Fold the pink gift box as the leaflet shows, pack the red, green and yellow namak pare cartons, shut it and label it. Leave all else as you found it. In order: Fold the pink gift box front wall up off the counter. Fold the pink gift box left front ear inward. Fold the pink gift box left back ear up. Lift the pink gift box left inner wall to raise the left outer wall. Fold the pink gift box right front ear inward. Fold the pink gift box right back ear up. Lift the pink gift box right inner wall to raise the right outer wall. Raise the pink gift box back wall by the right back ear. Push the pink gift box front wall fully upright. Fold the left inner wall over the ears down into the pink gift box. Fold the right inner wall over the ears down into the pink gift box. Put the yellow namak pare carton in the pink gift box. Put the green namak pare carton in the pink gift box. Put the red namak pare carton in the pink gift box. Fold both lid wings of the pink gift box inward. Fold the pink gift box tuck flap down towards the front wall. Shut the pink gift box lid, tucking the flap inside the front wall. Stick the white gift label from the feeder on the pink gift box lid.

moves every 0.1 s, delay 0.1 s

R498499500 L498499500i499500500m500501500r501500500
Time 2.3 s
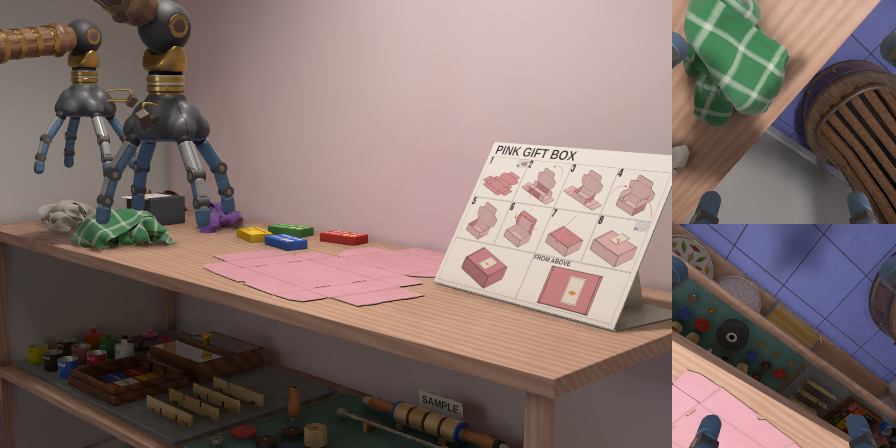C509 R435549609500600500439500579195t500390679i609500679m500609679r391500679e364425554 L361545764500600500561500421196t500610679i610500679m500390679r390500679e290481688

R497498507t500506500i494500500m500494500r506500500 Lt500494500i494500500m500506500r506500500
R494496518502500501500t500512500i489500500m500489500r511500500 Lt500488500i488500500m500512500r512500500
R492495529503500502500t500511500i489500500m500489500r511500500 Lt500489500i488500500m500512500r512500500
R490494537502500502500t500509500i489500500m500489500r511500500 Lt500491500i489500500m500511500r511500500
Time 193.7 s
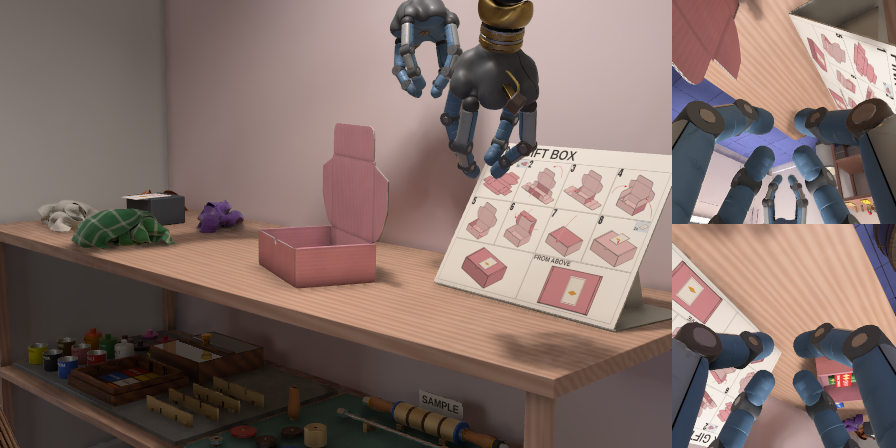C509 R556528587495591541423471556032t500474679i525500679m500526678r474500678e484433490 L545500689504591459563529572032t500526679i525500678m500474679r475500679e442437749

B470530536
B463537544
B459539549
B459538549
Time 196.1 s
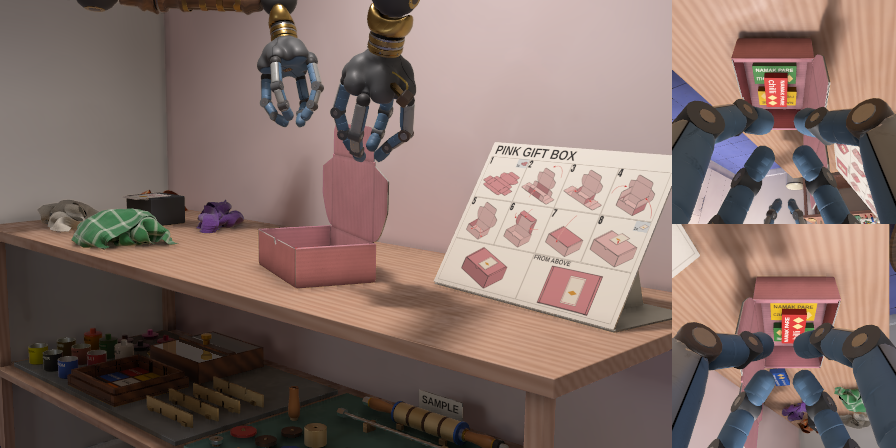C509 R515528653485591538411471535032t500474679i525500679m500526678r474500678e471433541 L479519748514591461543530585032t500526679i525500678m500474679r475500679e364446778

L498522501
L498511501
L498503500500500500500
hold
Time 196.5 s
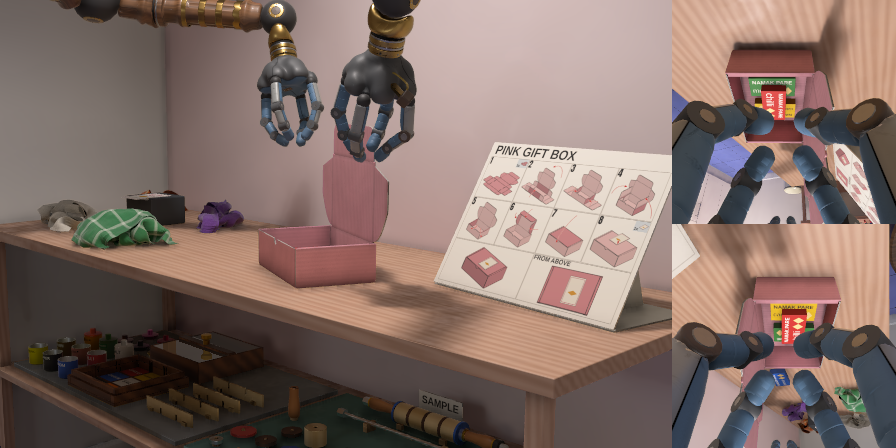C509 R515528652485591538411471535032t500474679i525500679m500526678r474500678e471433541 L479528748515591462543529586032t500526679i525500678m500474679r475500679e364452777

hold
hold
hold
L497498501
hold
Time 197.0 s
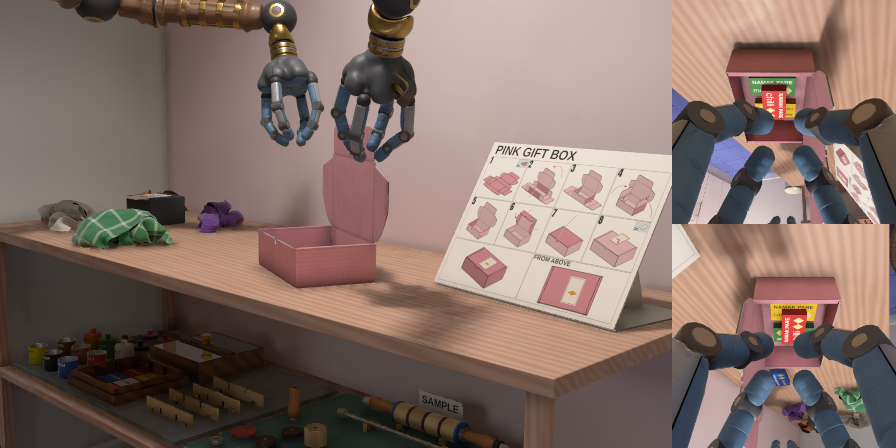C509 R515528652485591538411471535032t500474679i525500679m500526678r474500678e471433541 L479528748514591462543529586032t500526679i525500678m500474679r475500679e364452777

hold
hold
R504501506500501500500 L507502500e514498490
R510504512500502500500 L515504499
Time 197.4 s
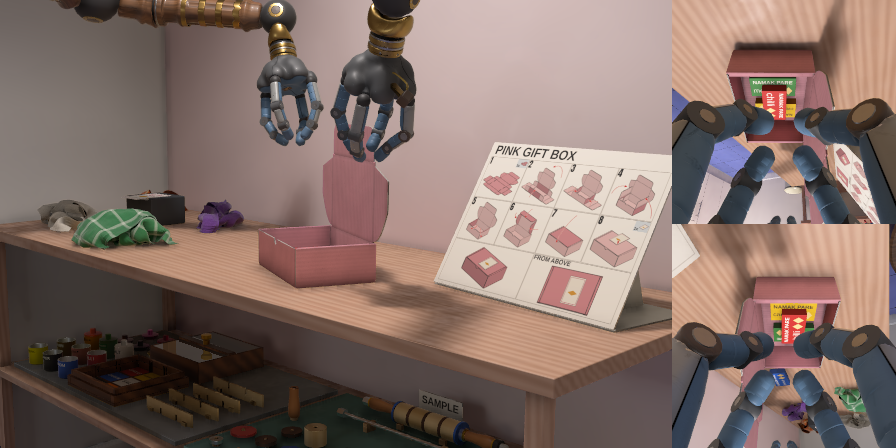C509 R515528653485591538411471535032t500474679i525500679m500526678r474500678e471433541 L479528748514591462543529586032t500526679i525500678m500474679r475500679e364452777

R513506515500502500500 L519506499500499500500
R513505515500502500500 L519507499
R512504515500502500500 L518505499
R511505514500502499500e507506522 L516505499501499500500
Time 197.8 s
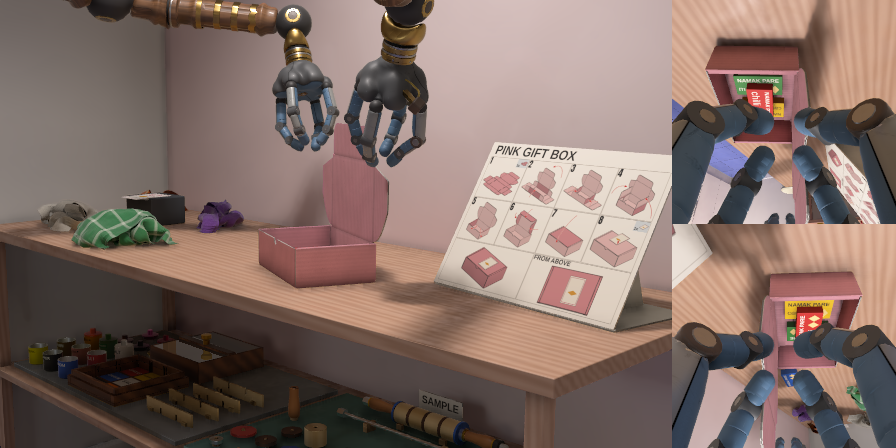C509 R522531659486591538412470538032t500474679i525500679m500526678r474500678e473436548 L488531748514591461542530586032t500526679i525500678m500474679r475500679e372452770

R508508513e506506521 L513508497
R505511512500501499500 L510511496
R501515510 L506516495
R498517508t500502500i498500500m500498500r502500500 L502518494t500498500i498500500m500503500r503500500
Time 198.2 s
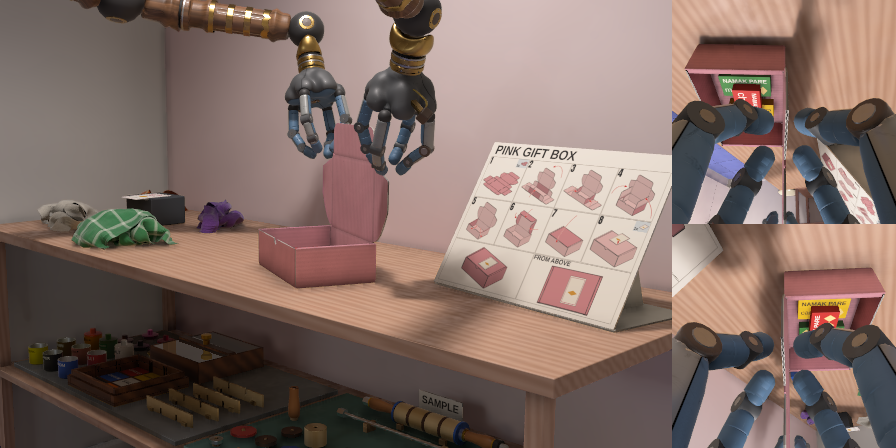C509 R526536665487591539413471539032t500474679i525500679m500526678r474500678e476439555 L495535747514591462542529586032t500526679i525500678m500474679r475500679e381453762

R497518507t500505500i495500500m500496500r504500500 L501517493t500495500i496500500m500505500r505500500
R496516507e503511515 L501515494i496500500m500505500r505500500
R495512506t500505500i495500500m500496500r504500500 L500513494t500495500i496500500m500505500r506500500
R497508504t500505500i495500500m500496500r504500500 L499509496t500495500i496500500m500505500r506500500
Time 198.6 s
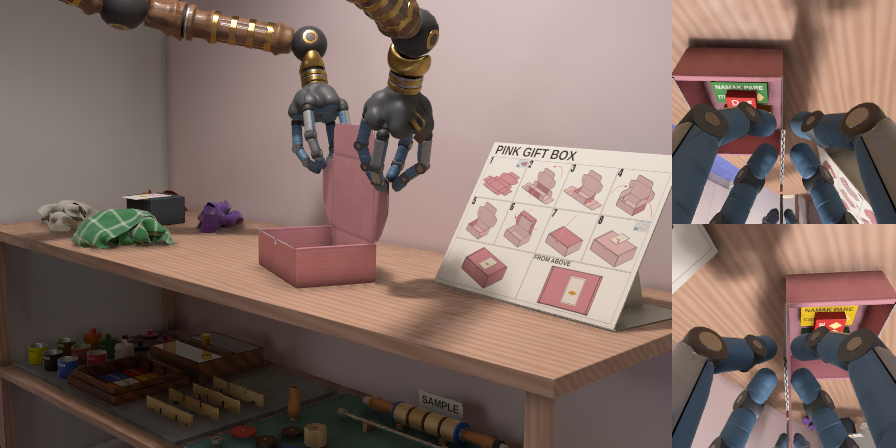C509 R525544668487591539413471539024t500479679i521500679m500522679r478500679e476444559 L496543744514591462542529586024t500521679i522500679m500478679r479500679e383457758

R498504502t500505500i495500500m500496500r504500500 L498503498t500495500i495500500m500505500r506500500
R498500501500501500500t500505500i495500500m500495500r505500500 L497500499500499499500t500495500i495500500m500506499r506500499
R497498500500504500500t500505500i495500500m500495500r505500500 L495499499500495499500t500495500i495500500m500506499r506500499e498499504
R494498499500509500500t500505500i494500500m500495500r505500500 L494498498500491500500t500495500i495500500m500505500r506500500
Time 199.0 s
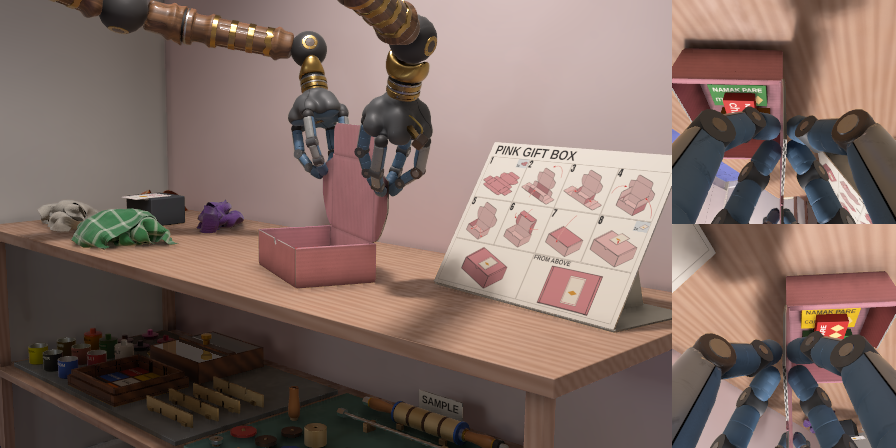C509 R525546669487591539414471541013t500485679i516500679m500518679r482500679e476446560 L496546743515591462540529587012t500515679i517500679m500484679r486500679e383459757

R491498498500514499500t500500499i494500500m500499500r505500500 L492498497500485500500t500500499i495500500m500499500r501500500
R490499498500518499500t500499499i499500499r505500500e499488491 L490499496500481499500t500501499i494500499m499500499r499500499
R488499499500522499500r505500500e501485495 L488499494500478499500t500496498i497500498m499505497r505500497
R487499500500524499500r506500500e501481496 L489499493500476499500t500491496i493500495m498511495r511500495
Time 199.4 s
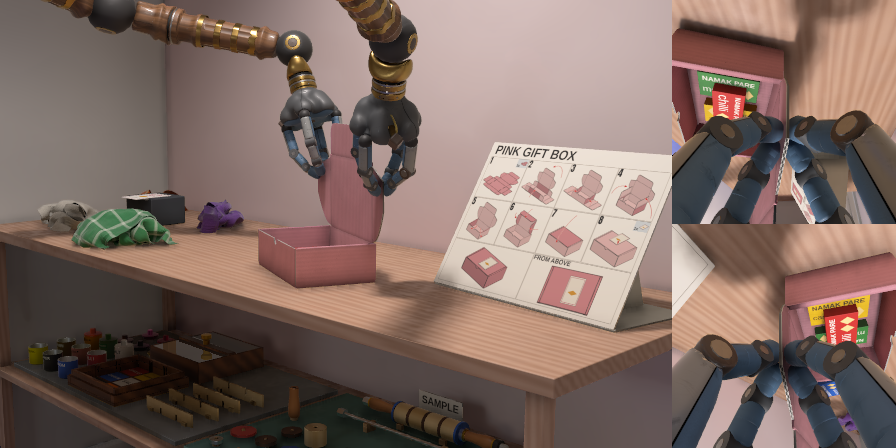C509 R522545668498591541425471560013t500484679i514500680m501517679r488500679e475441556 L494545742525591468518528594012t500516679i513500680m502484679r487500679e374459766

R487499500501523499500i498500499m498499499r502500499e501483498 L490499492500476499500t500487494i488500492m498516492r516500492
R487499501501522500500t500505498i492500497m497494497r505500496e499500497 L490499491499477499500t500487493i487500492m496517491r515500492
R486500503501523500500t500509495i487500493m497488494r511501492e496517493 L491499490499477498500
R486500504501524499500t500512494i484500491m497485492r515501491e495529493 L491500489500476498500m495514492e490508504
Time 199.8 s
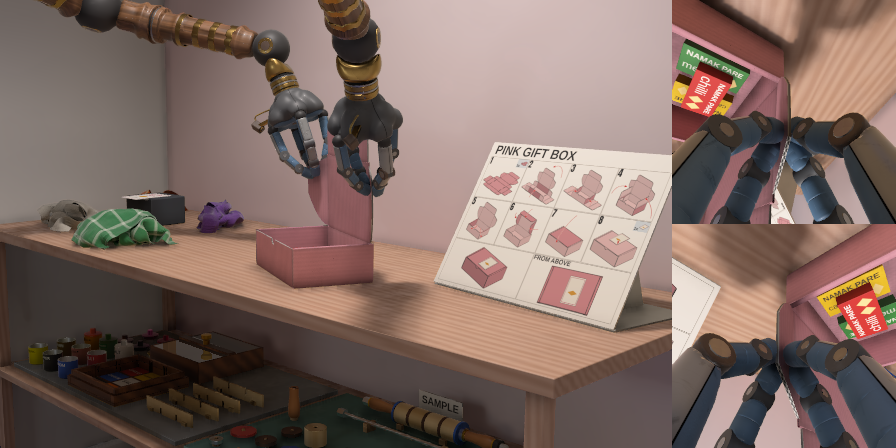C509 R517546668513591539450472582012t500483679i512500679m503515678r490499679e475435552 L490545739536591479483528595007t500514679i512501678m503487678r491501678e365458774

R486500505501524498500e496528498 L492500488500475498500r513499492e492517499
R486500506502525498500t500511494e497526503 L492501487499475498500e496515497
R486501507502526498500e498527508 L493501487499474497500
R486501508503526498500e498529511 L494501487499474497500
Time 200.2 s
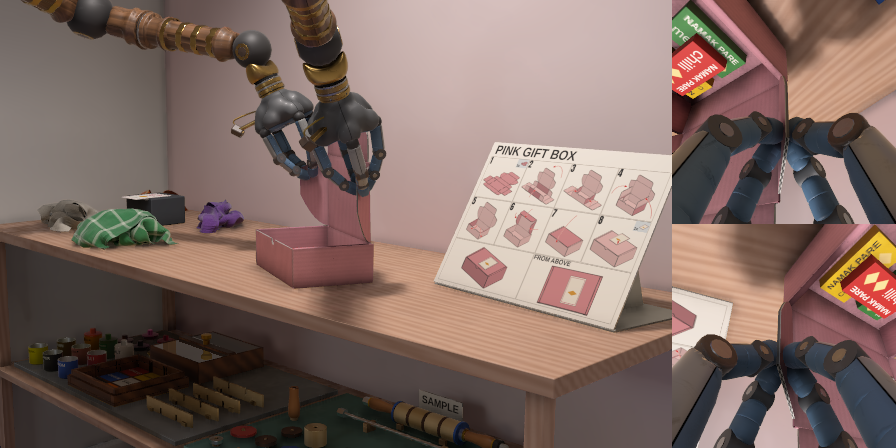C509 R512546669529590533483470594009t500485679i511500678m502513678r491499678e473445549 L487546734544590494450529582006t500513679i512500678m502487678r490501678e360461776

R487501508503526497500 L495502486499474496500
R488501508503526497500 L495502486500474496500
R488502508503526497500 L496503486499474496500i488501493m496514493r515498491
R489502509504526497500 L497503487499474495500
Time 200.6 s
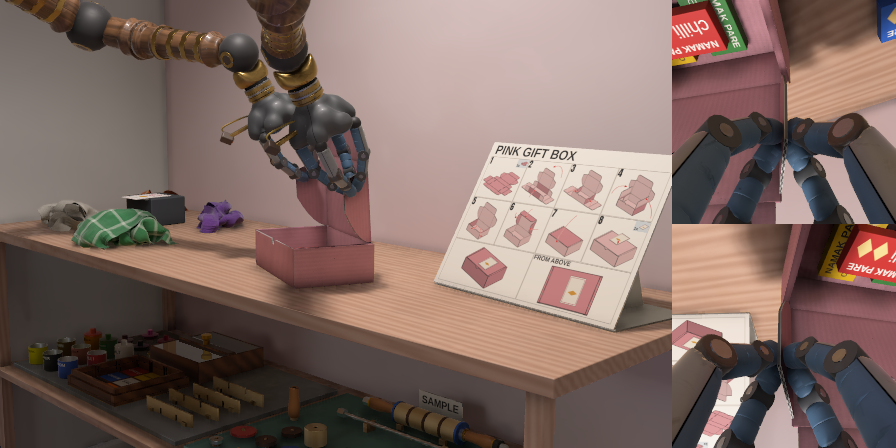C509 R508546672543587523519466592009t500485679i511500678m502513678r491499678e471458553 L485546729548587512424534556006t500513679i512500678m501487678r490501678e361468773

R490502508504523497500 L497503488499476496500e512518480
R491502507503519497500 L498503490499480496500e513513482
R491504503503513494500 L495505493501487493500
R486509498505506488500e492519502 L487510493504494489500
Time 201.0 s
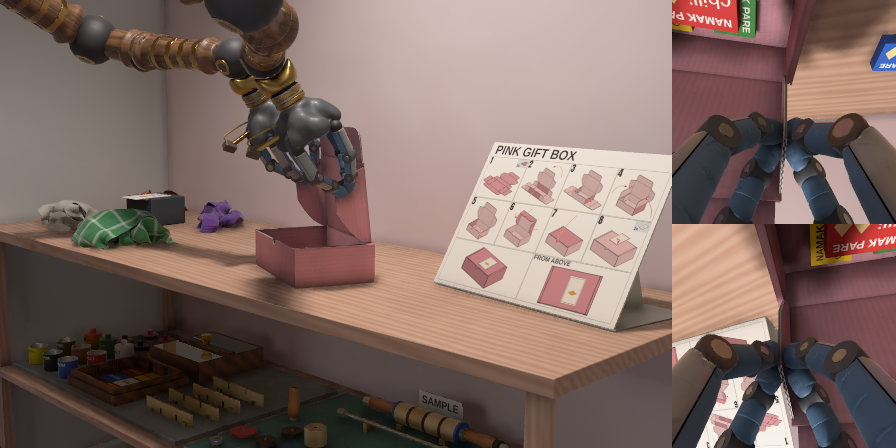C509 R505547674553584513545459579008t500485678i511500678m502513678r491499678e469470561 L485547725548583526413541528006t500513679i512499678m501487679r490501678e365476766

R482514494506502484500t500509495m499487493r514502491 L482514494507499484500
R481517493506500482500 L481518494508500482500
R482519493506499480500 L482520495508501482500
R484520493505497479500 L483522496509504482500t500489494i488503493m496514491r516498490e471527496
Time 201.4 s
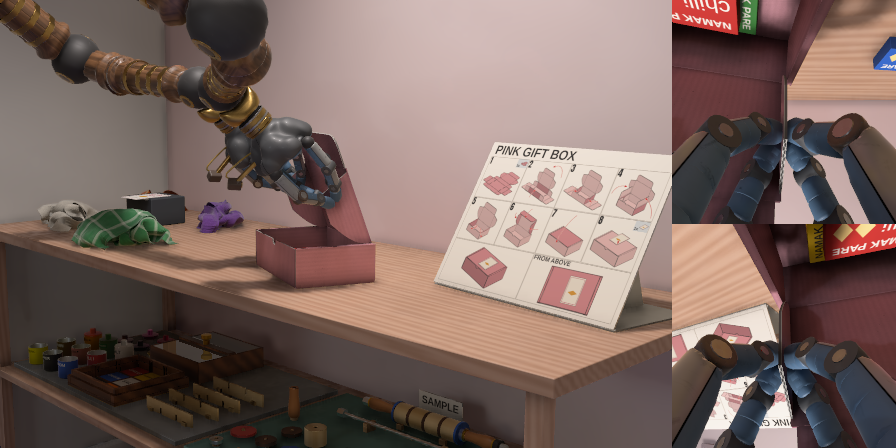C509 R498552672572567519535442574008t500485678i511500678m502513678r491499678e464479559 L478552722566567535425558531006t500513679i512499678m501487679r490501678e355487765

R486521493503494479500 L485523498512507483500e474522497
R489521492500491480500 L486523500514509484500e479517498
R491519493498490481500 L488521500514510487500
R493516495497491484500i486499492m501488493r515503491 L491518500513509490500
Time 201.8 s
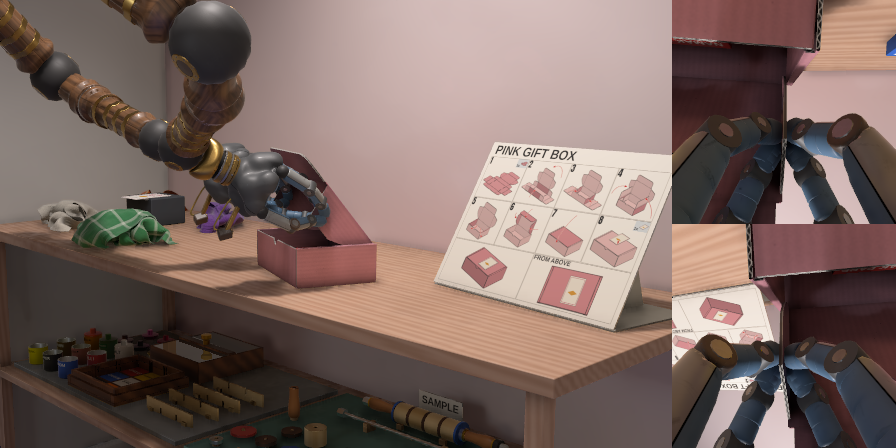C509 R493560669586542530507432573008t500485678i511500678m502513678r490498678e459487557 L473560721584541536446568549006t500513679i512499678m501487679r490501678e344496765

R495511497497494489500m499488493 L494513501510506494500t500495497i494502497m498507496r508499495
R497505498498497495500 L497507501505503498500t500501500i500501500m501500500r501500500
Rt500509495i486497492r515504491 Li501500500m501499500r499500500
Lt500501500i502500500m500498500r499499500
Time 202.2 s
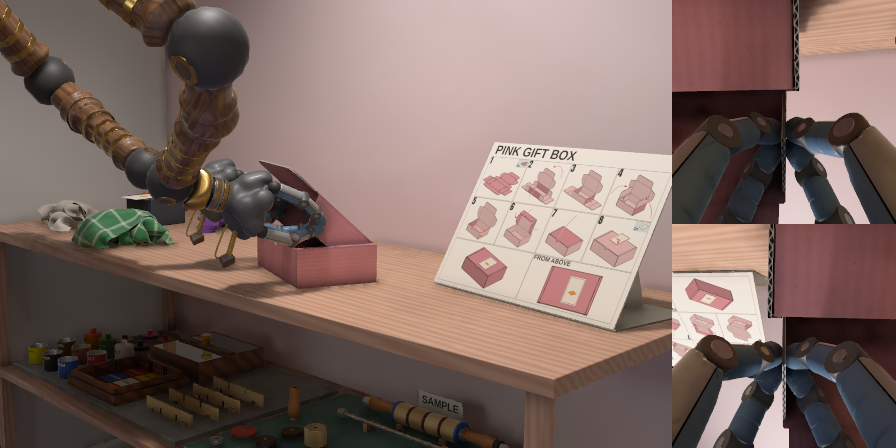C509 R492564668588531536492434575007t500486678i511501679m501513678r490498678e458488559 L471563721589531533455566561008t500514679i513499678m501486679r489502679e340499764

Lt500501499i502501499m500498499r498499499
Lt500502499i503501499m500497499r498499499
Rr515504490 Lt500509499i510501500m500492500r489499499
Lt500513500i515501501m500487501r481498500
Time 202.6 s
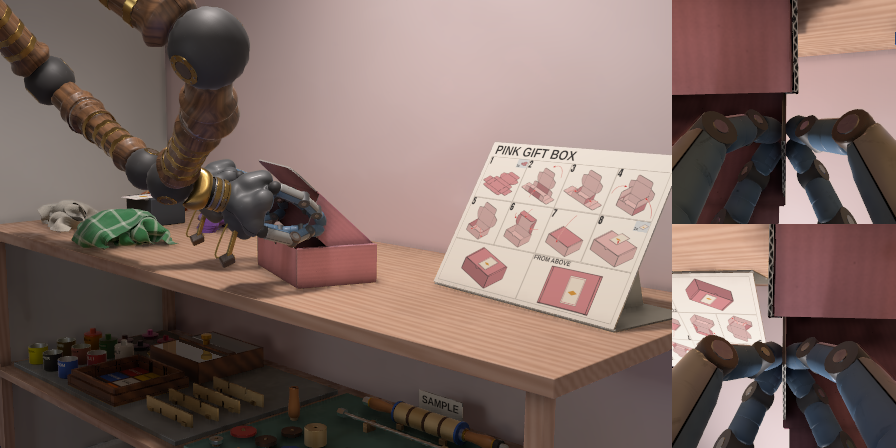C509 R492564668588531536492434575006t500487678i511501679m501513678r490499678e458488558 L471564721589531533455565561013t500516678i515499677m501484678r486501678e340499764

Ri486496491r515505490 Lt500514501i515500502m499486501r481499501
Li510500501r489499501
Ri486495492 Lt500504500r496500501
Rm499488492r515505491
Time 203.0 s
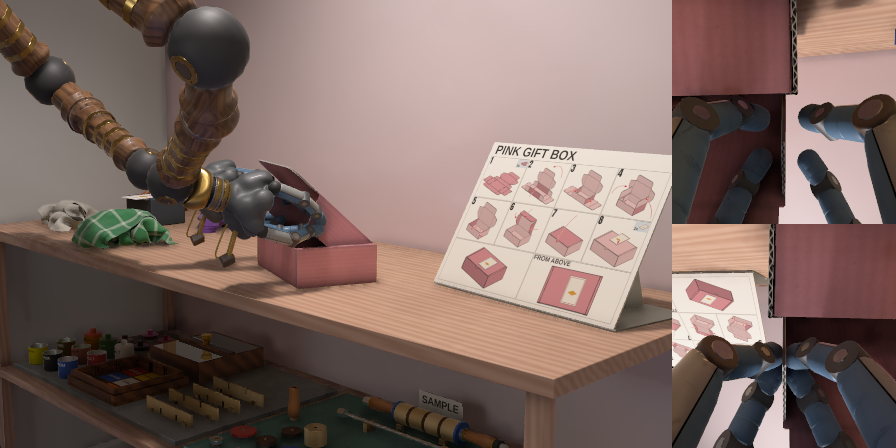C509 R492564668588531536492434575006t500487678i511501678m501513678r490499678e458488558 L471564721589531533455565561042t500531679i531500679m500470679r468500679e341499764

Lm500499500
hold
Rm499488493
Ri486494492
hold
L498499499
R500499499500499500500e504495502 L497499498500499500500
R500499499500498500500r515506491 L494498497500498500500
L490496496
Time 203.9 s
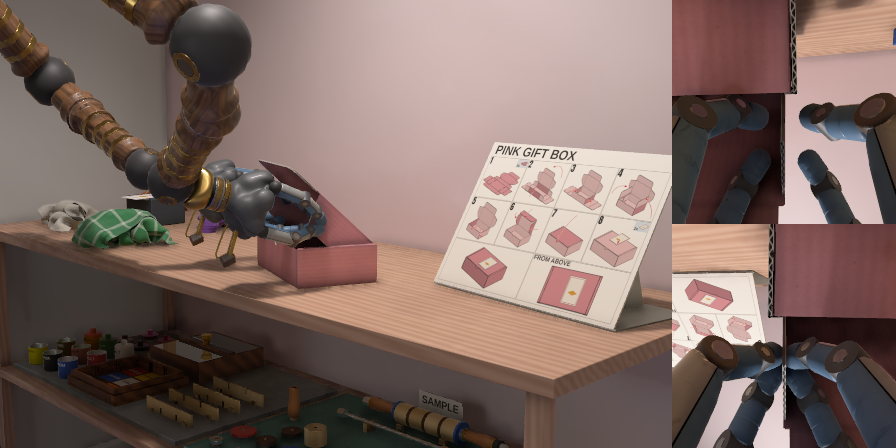C509 R492564668588531537492434575006t500487678i511501678m501513677r490499678e459487558 L471564721589531534454565560044t500532679i532500679m500469679r468500679e340499764

Ri486493492 L485495494
L479493492
L473486490499500501500t500495500i496500500m500505500r505500500e489497508
L467475486498499503500e489491513
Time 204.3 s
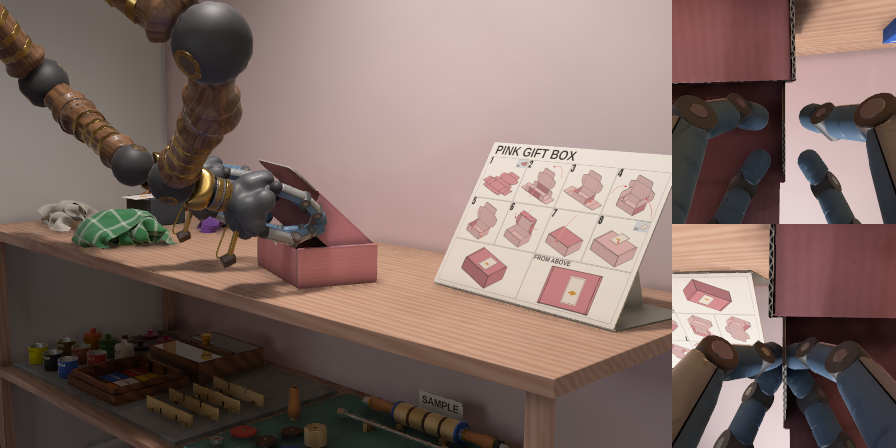C509 R492564668587531538491434575006t500487678i511501678m501513677r490499678e459487558 L463561718588532534453565560043t500532679i532500679m500469679r468500679e337500765

L469466482497499507500t500495500i495500500m500505500r505500500
L480459477496499510500t500496500i495500500m500505500r505500500
Ri486492492m498488493 L492457471495499512500t500499499i499500499m500502499r502500499e518492499
Rr515507491 L500458468494499513500t500496498i494500497m500507497r507500497e529493493
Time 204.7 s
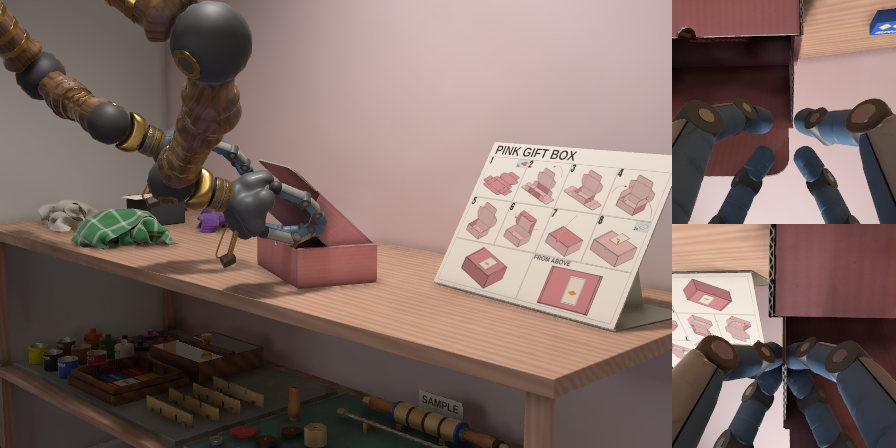C509 R492564668587531537491434575006t500487678i511501678m501513677r490499678e459487558 L452546709584544533445562556031t500525679i526500679m500475679r474500679e334496769

Rt500504498i493496496m499494497r508504496 L512463468494499512500t500499500i499500500m500502499r502500499e537496484
R499499499t500499500i500501500m501500500r501500500 L526473468495499512500t500496499i494500498m500506498r506500498e546498475
Ri501500500m500501500r499500500 L533487474495499512500t500494497i490500496m500509496r510500496e544497475
Rt500499500i501500500m500501500r498500500 L531501487495499510500t500492496i488500494m500512494r512500494
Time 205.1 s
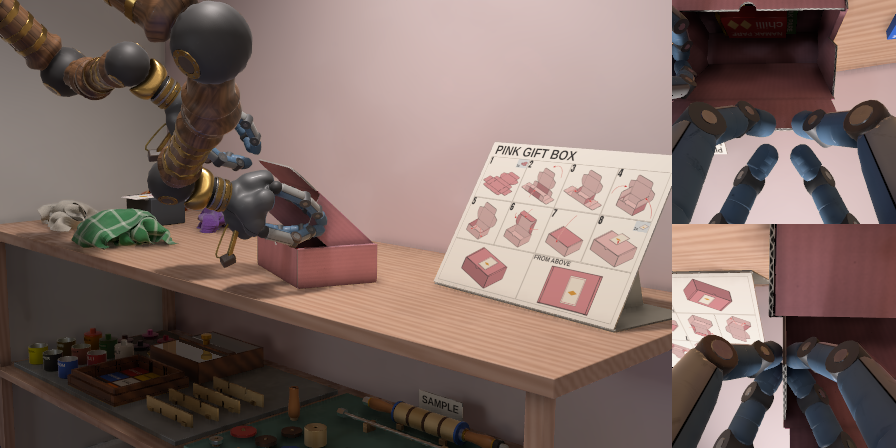C509 R492564668587531537491434575009t500485678i512502679m501514678r489499679e459487558 L460533695573562530433555550023t500522677i522500677m500480677r479500677e350494763

Rt500499499i502499499m500501499r498500499 L523509498496500507500t500503502i504500502m500497502r496500502
Rt500498499i503499499m500502499r497500499 L514511504i508500505m500491505r491500505
Rt500492500i512498500m499509500r487501500 L507508505499500500500m500490505
Rt500486501i517499500m499515501r480502500 L504505504499500501500m501489505
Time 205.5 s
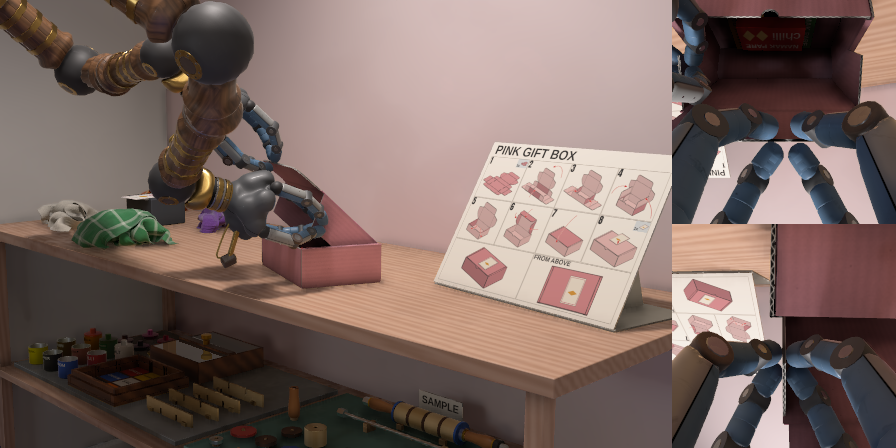C509 R492564668587531537491434575013t500483678i515501678m501516677r486498678e459487558 L469537694566570527428550547020t500523678i522500678m499483675r479500678e359493757

R497498499t500482501i519499501m499519502r478501501 L502503502m501490504
R493497497t500485501i515499501m500516501r484501501 Lm501492504
R487495495m500509501 Lm501493503
R480493493t500497500m500504500 Lm501493503r500502499
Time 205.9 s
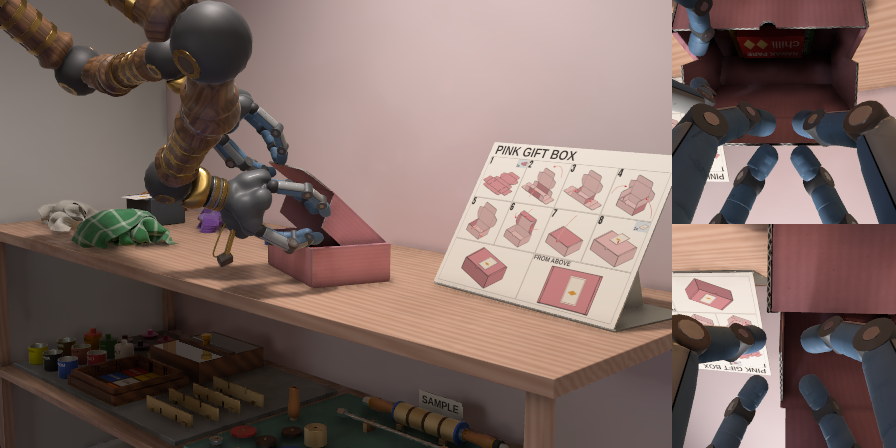C509 R490563667587531538491434575052t500464679i535500679m500535679r464500679e459487558 L470538694565571527427550547027t500524679i523500679m499478678r476498679e359493757

R486491483496496501500i502500500r499500500e497492479 Lm502493503r501503499
R501491467488489503500e496473451
R515490461483484505500e495458438 L499502500m501494503
R529483476480481506500e504446453 L495506498r502503499
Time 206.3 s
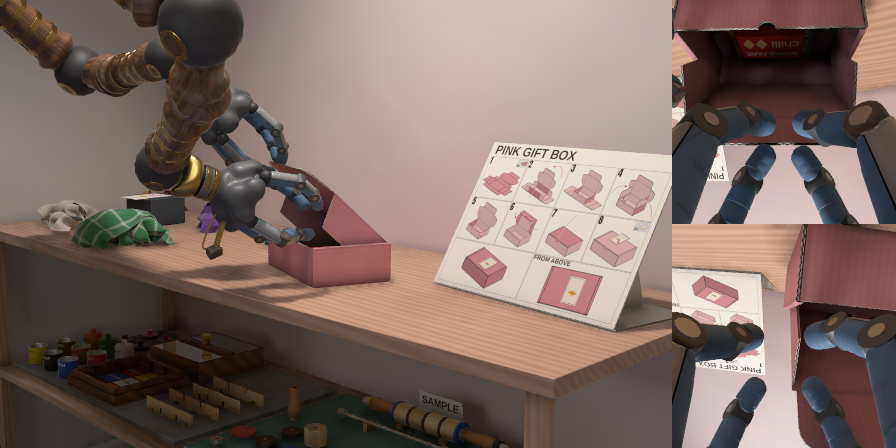C509 R488560657582539542485444581055t500463679i538500679m500537679r462500679e458482546 L470538694566571526427550547028t500524679i523500679m500476679r475499679e359493757

R540475497479480507500e517437478 L490511497
R541474516479480507500e525440503 L489514498500500499500
R537478528480481506500e529445522 L489514499m500497502r503502499
R532485533481483506500e530453537 L489514498501499499500
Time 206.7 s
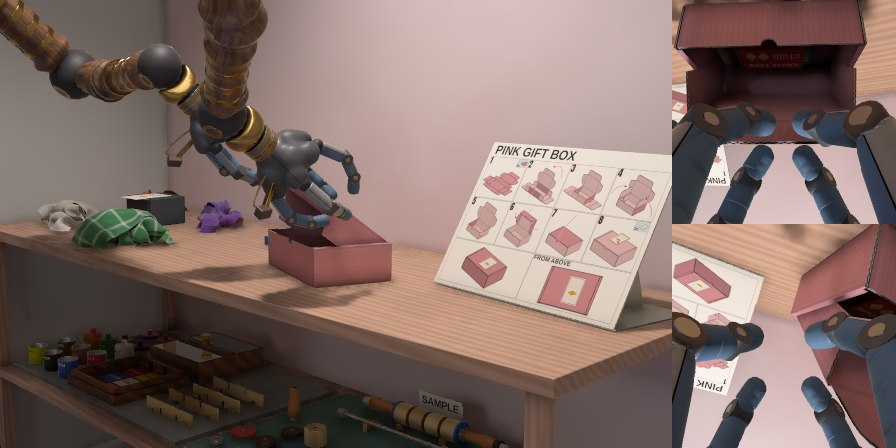C509 R504552658563560548464468588055t500463679i538500679m500537679r462500679e463457534 L467543692566570526428551547031t500524679i523500679m501474680r475500679e357495757

R528493536482483506500e529459549 L489514497501499499500m499499501
R524498537483484506500e526464555 L489515496501500499500r500499500
R521499535485486505500e521468556 L491514497501500498500m500502499r499498501
R518501533486487505500e516473557 L492514498m501503498
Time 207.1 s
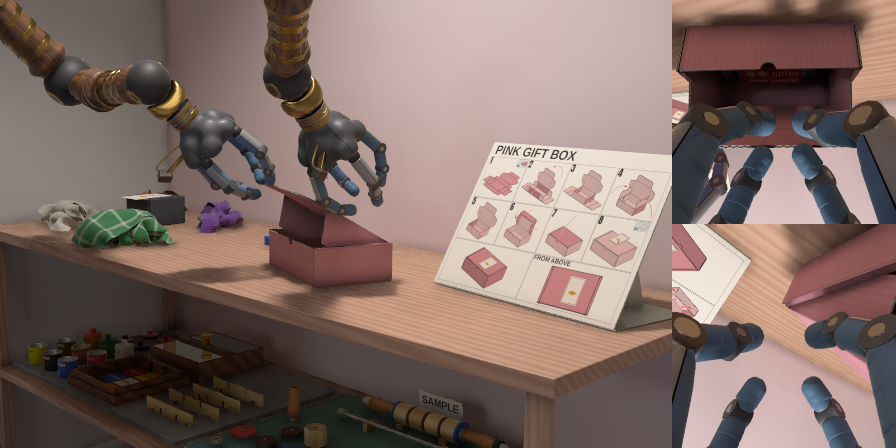C509 R516550674546577544444487582055t500463679i538500679m500537679r462500679e475439554 L462549691567568528428551547033t500524679i523500679m500472681r477501678e354499756

R516501531486487505500e513474562 L492513498500500499500m501504498
R515502530486488504500e509478563 L493513498500500499500e497506499
R514503530486488504500e505489559 L494513498501500499500m500502499
R515503530486488504500e501497558 L495511499501500498500
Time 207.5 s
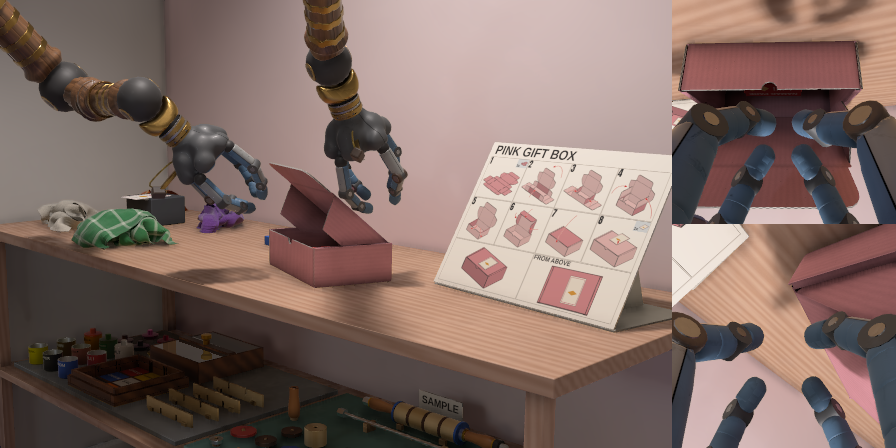C509 R523552687533588534429499571055t500463679i538500679m500537679r462500679e481428579 L460555690569567528429553548029t500524679i523500679m501475679r476500679e351502755

R509512531486487504500 L493514498
R503520533484485504500 L494514498500500498500
R498527532483485505500 L494516498501500498500
R493530528484486505500 L494518498501500498500
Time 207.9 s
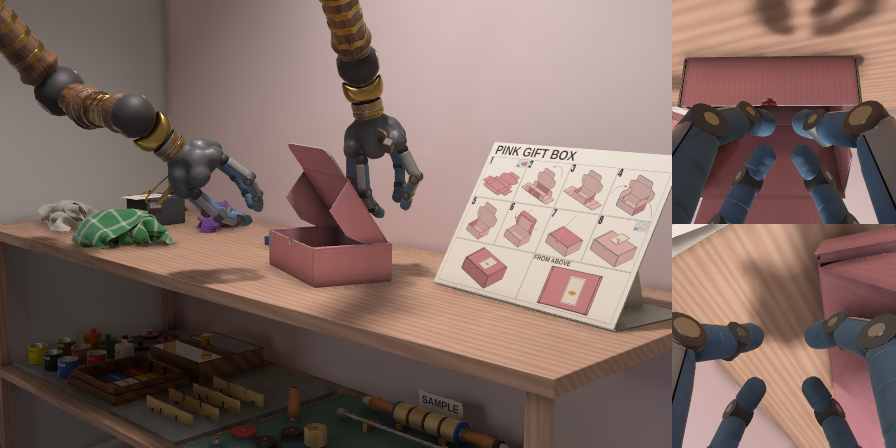C509 R527559701521596518415508553055t500463679i538500679m500537679r462500679e480432604 L458562689570565529431554548028t500524679i523500679m500476679r476500679e349504754

R489531522487488503500 L495519499501500498500
R489526516493494501500e482530539 L496518499501500498500e497503496
R492518509e487520524 L496516498500500498500e498502497
R495509503500500499500 L497508498
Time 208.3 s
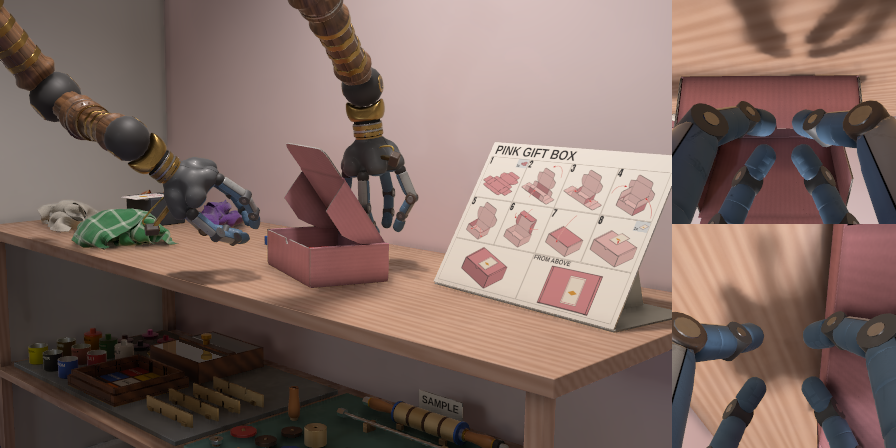C509 R524571711514599506409510539055t500463679i537499679m500537679r462500679e472447626 L457570689572562530432555549028t500524679i523500679m500476679r476500679e347507751

Ri501502500
hold
Rm500501500
hold
Rm500502501
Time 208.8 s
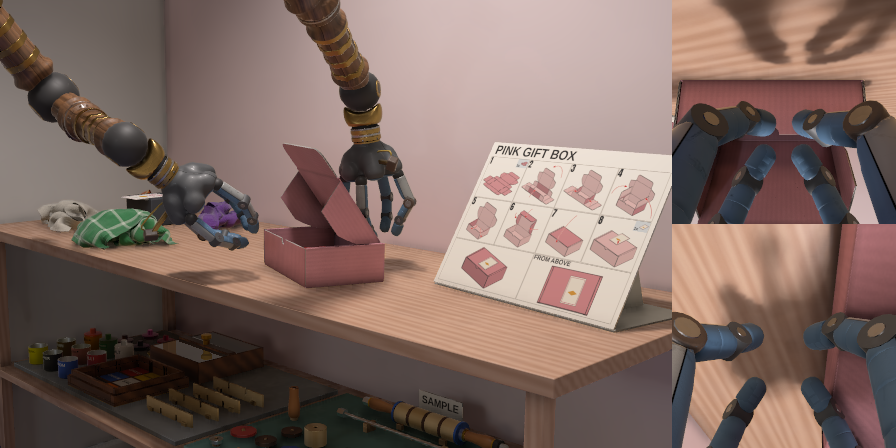C509 R523573711514599506409511539055t500463679i537500678m500537678r462500679e471449628 L456572689573562530433556549028t500524679i523500679m500476679r476500679e346508751

L500500500
Ri502502501m501502501
hold
Ri503501501
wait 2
R499500499 L502502500
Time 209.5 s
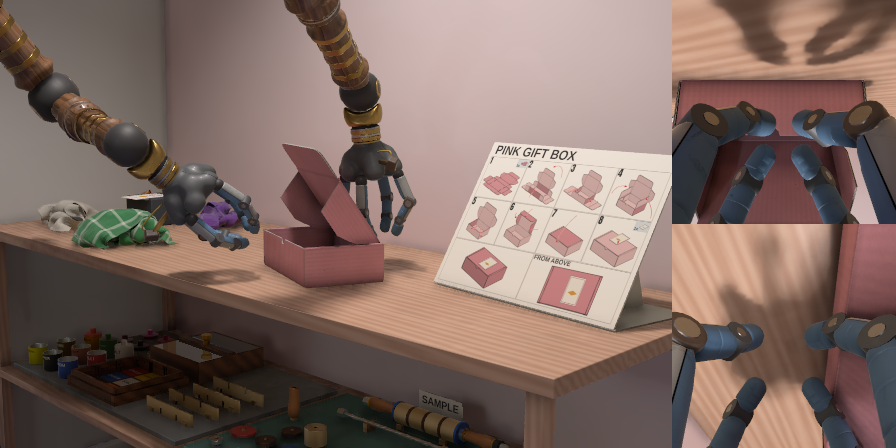C509 R523573711514599506409511539056t500463679i537500679m500538679r462500679e471449627 L457572689573562530433556549028t500524679i523500679m500476679r476500679e346508751

R500501500500499500500 L507505502
R499502500 L509507502
R497501499 L506507502501499499500
R495500498 L503508501501499498500
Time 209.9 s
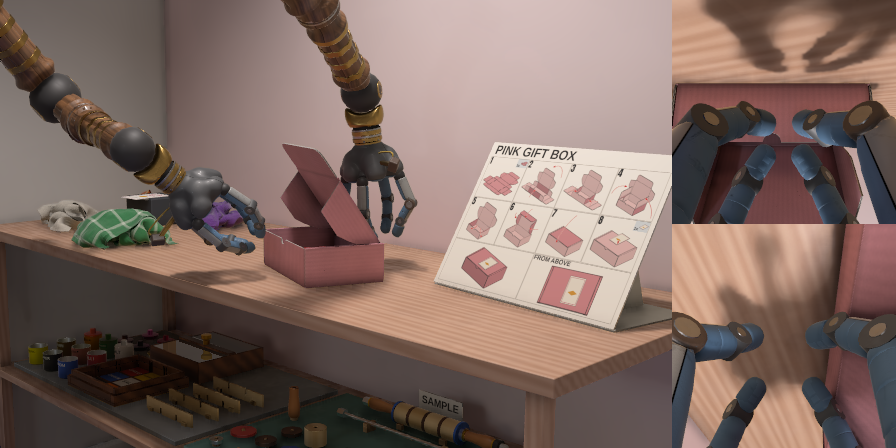C509 R524574711514599506408511538056t500463679i538500679m500538679r462500679e471450628 L460574689573562530432556549028t500524679i523500679m500476679r476500679e347508750

L501510500501500497500
L502511501502500496500
L502511502502500496500
Rm500500499 L502511502501500496500
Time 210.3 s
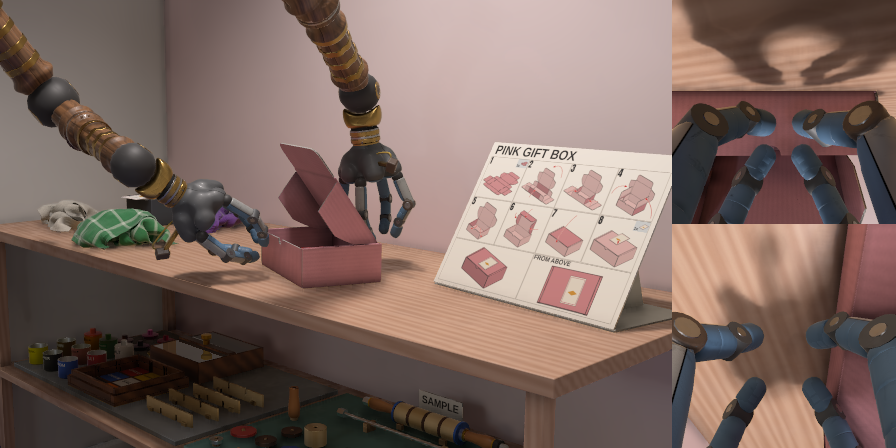C509 R523574711514599506408511538056t500463679i539501679m500538679r462500679e471449627 L461579690575558532435557549028t500524679i523500679m500476679r476500679e347510747

L502510501501500497500
Ri500500501 L501506500
L500501500500501499500
L499496500
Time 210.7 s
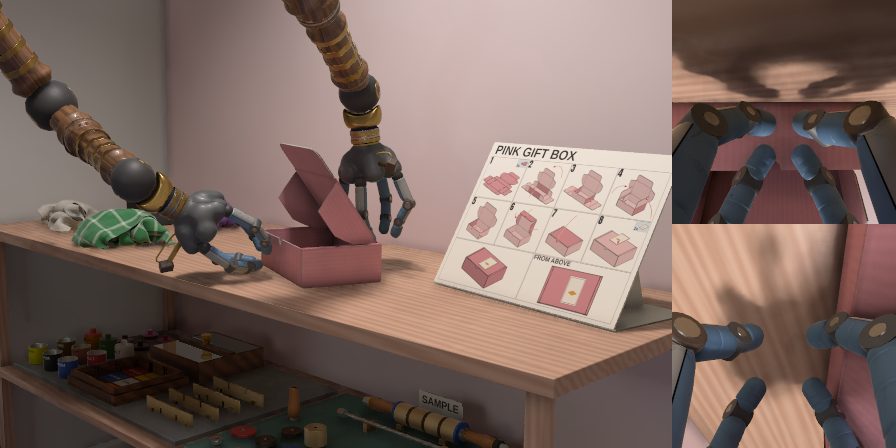C509 R523574711514599506408511538056t500463679i539501680m500538678r462500679e471449627 L463583690577555533437559550028t500524679i523500679m500476679r476500679e347512745

Ri499499499 L499491501500500499500
Rm500500501 L500486501e504495504
L501483501501500499500e506494505
L504479501501500498500e505494505
